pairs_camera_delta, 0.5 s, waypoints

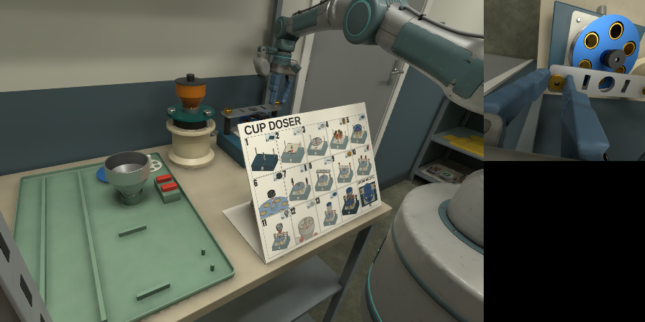R 120 -226 1038, -15 91 38, -88 5 -47, 26. Base. Camera 483, 8 -86 -50

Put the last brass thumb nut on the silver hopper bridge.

position x=+0 y=-5 z=+10 rotation rx=-4.4 ry=+47.9 rz=+28.2 grip=-26 | base forward=+0 left=+0 turn_left=+0.0
